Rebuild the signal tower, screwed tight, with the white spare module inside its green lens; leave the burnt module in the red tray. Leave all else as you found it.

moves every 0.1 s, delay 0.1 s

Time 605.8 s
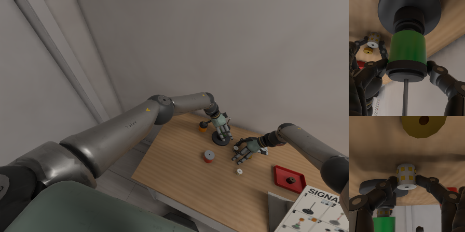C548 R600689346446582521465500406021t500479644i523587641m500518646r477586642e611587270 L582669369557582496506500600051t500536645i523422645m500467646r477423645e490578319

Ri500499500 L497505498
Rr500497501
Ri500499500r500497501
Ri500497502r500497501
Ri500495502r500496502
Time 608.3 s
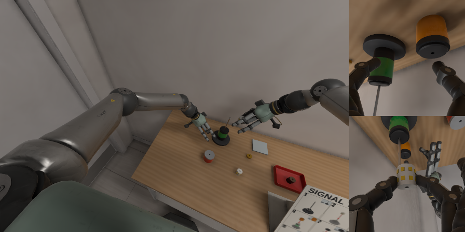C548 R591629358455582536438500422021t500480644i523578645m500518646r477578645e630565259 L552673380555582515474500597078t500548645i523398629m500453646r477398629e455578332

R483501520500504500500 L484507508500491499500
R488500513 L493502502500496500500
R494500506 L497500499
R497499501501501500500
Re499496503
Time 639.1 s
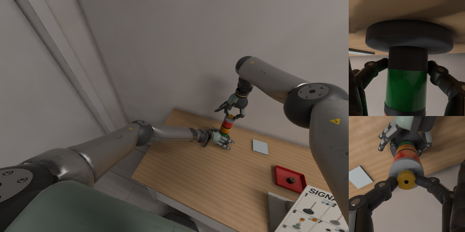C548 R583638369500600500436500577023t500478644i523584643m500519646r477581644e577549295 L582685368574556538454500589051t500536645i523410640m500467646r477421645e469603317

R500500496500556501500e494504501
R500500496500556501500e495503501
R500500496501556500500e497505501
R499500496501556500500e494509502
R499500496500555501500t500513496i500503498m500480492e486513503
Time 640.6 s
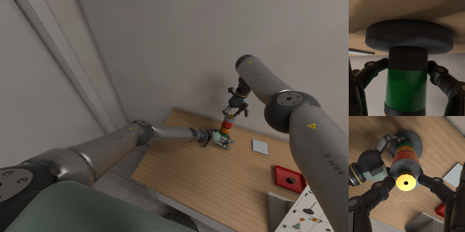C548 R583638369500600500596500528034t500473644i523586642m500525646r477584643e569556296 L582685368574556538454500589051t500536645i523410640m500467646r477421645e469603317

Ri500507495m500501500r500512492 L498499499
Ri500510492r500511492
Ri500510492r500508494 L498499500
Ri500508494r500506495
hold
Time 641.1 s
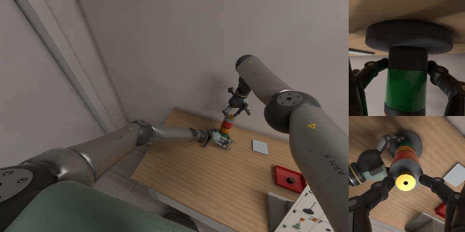C548 R583638369500600500596500528036t500473644i523595636m500526646r477599633e569556296 L582685368574556538455500589051t500536645i523410640m500467646r477421645e469603317

Ri500504497
R499499495500487500500t500500501i500504496
R499499495500464500500r500501499
R499498495500448499500i500504497
R499498495500443500500i500502498
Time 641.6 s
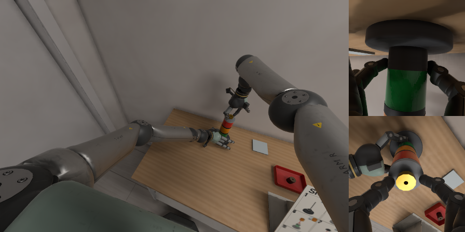C548 R583638369500600500586500551036t500472645i523599632m500526646r477602630e573554296 L582685368574556538455500589051t500536645i523410640m500467647r477421645e469603317

R499499495500443500500i500503497
R499499496500444500500
R499499496500443499500
R499498497500443499500
R499498497500443500500e499496500
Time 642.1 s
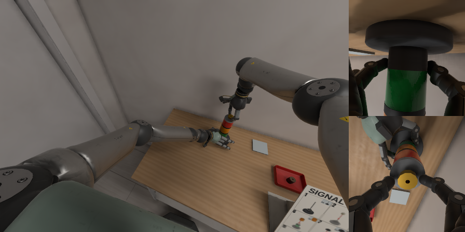C548 R583638368500600500495500600036t500473645i523602629m500526646r477601630e580545294 L582685368574556538455500589051t500536645i523410640m500467647r477421645e469603317

R499499497500443500500e495503500
R499500497500443499500e496505501
R499499498500443499500e495506502
R499499498499444499500
R499499498499444499500e493503503
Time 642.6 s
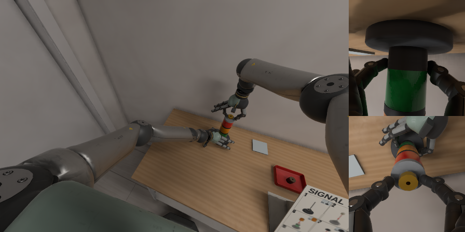C548 R583638368500600501409500541036t500473645i523602629m500526646r477601630e581543294 L582686368574556538455500589051t500536645i523410640m500467647r477421645e469603317

R499499498500444500500e494506501
R499500497500442500500e497507501
R499499497500443499500e495504501
R499499498500443499500e495504502
R499499498500443499500e495506502
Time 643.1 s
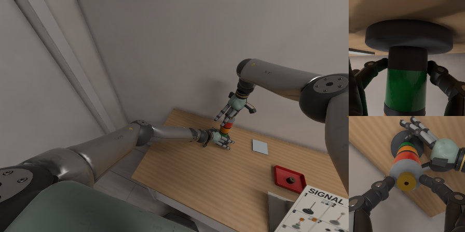C548 R583638368500600500421500439036t500473645i523602629m500526646r477601630e581543294 L582686368574556538455500589051t500536645i523410640m500467647r477421645e469603317

R499499497499443499500e495505503
R499499497499443499500e493504502
R498499498500444500500e495504501
R499499498500443500500e496504501
R500499498500443499500e497504502
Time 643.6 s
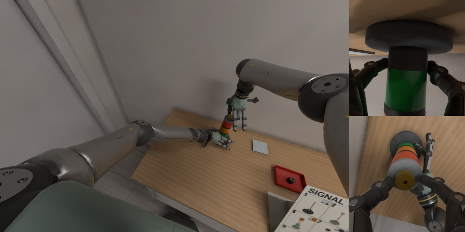C548 R583638368500600500517500402036t500473645i523602629m500526646r477601630e581543294 L582686368574556538455500589051t500536645i523410640m500467647r477421645e469603317

R499499498500444499500e495505502
R499499497500443500500e496504501
R498499497499443500500e495502502
R499499498500442499500
R499499498500443499500t500504500m500497501
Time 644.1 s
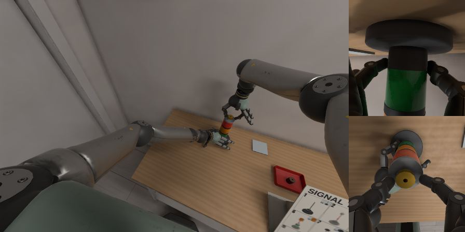C548 R583638368500600500595500470036t500473645i523602629m500526646r477601630e581543294 L582686368574556538455500589051t500536645i523410640m500467647r477421645e469603316

R500498498500444499500t500508500m500494501
R499499498500456500500m500491500
R500499498500479500500t500506500m500494500
Rt500504499m500494498
Rt500511496i500496504m500484494r500499501
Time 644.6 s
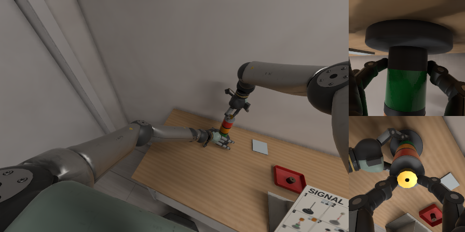C548 R583638368500600500586500551026t500478646i523602629m500521647r477601630e580537293 L582686368574556538455500589051t500536645i523410640m500467647r477421645e469603317

Rt500517492i500494505m500474488r500496504
Rt500520491i500494505m500471486r500493506
R499498499500504500500t500516493i500494505m500475489r500493506
R498498499500525500500t500517493i500494505m500473488r500494505
R498498499501546500500t500518492i500493505m500472487r500494504
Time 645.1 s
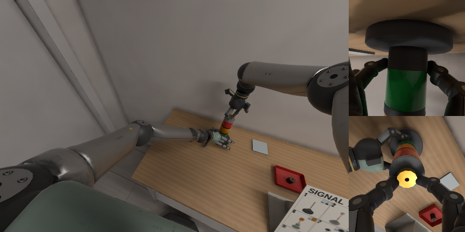C548 R583638368500600500587500549023t500480645i523596634m500520646r477595635e580537293 L582686368574556538455500589051t500536645i523410640m500467647r477421645e469603317

R499499499501556501500e497522503
R500499499501558501500e495528504
R500499499500558500500i500496503r500501499
R500499498500558500500i500495503m500473488 L498499499
R500499497500558500500
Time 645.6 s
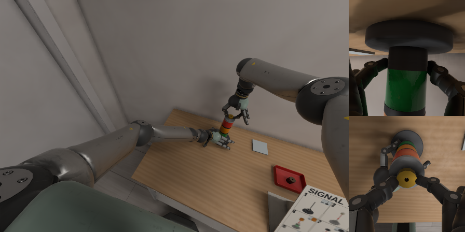C548 R583638368500600500589500454022t500479645i523589640m500519646r477585642e580546294 L582686368574556537455500589051t500536645i523410640m500467647r477421645e469603317

R501499496500558500500i500499500e491511502
R501499496501558500500i500499500e495506501 Le503499500
R502499496501558500500i500498501e497506501
R503499495500559500500i500496502e495502501
R503499495500559500500e495502501
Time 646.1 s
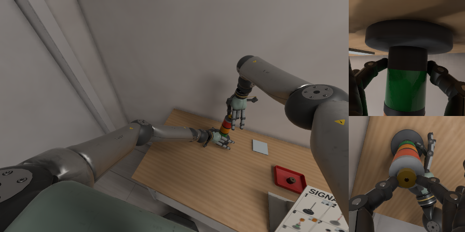C548 R582638369500600500501500400023t500479644i523584642m500519646r477584643e578550295 L582686368574556538455500589051t500536645i523410640m500467647r477421645e469602317

R502499495500558500500e496503502
R502499495500558500500i500497501e496502501
R502499495500558500500e495504502
R501499494500558500500e496504501
R501499494500559500500i500498501e497503502
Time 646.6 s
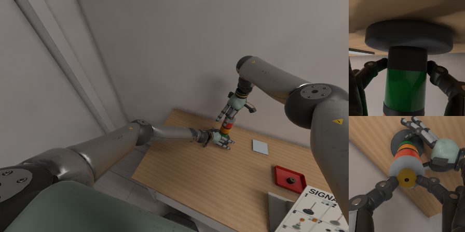C548 R583638369500600500411500454023t500479644i523579645m500519646r477584643e578550295 L582686368574556538454500589051t500536644i523410640m500467647r477421645e469602317

R501499494500558500500e496504502
R500499494500558500500e495504501
R499499494500557500500e496503502
R499499494500559500500e495503501
R499499494500558500500e495503501
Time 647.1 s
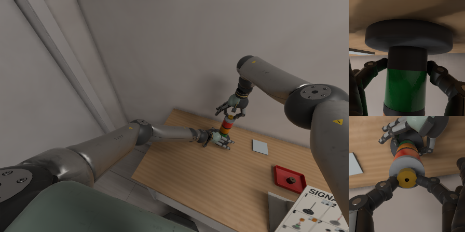C548 R583638369500600500418500558023t500479644i523577645m500519646r477584643e578550295 L582686368574556538454500589051t500536644i523410640m500467647r477421645e469602317

R498499494500557501500e496504501
R498499494500557501500e495504501
R497499495500558500500e494502501
R497499495500558500500e494504501 Le505500498
R497498496501557501500
